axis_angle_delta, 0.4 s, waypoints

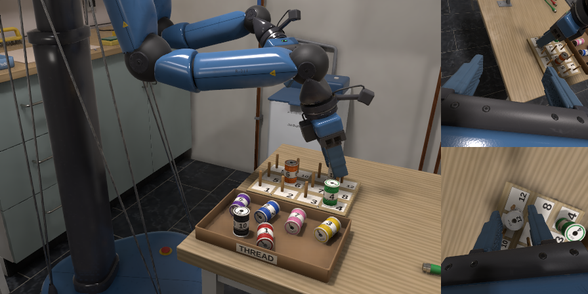R 565 -278 853, 34 4 -94, 13 -99 0, 42. L 511 -45 977, 54 -64 -54, -75 -66 3, 94. Base. Camera 398 -1051 1226, -9 91 -40, 100 9 0

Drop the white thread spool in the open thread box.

right position: 0.0 0.0 -0.2; rotation: -0.02 0.04 1.00 0.5; gripper: 0.2
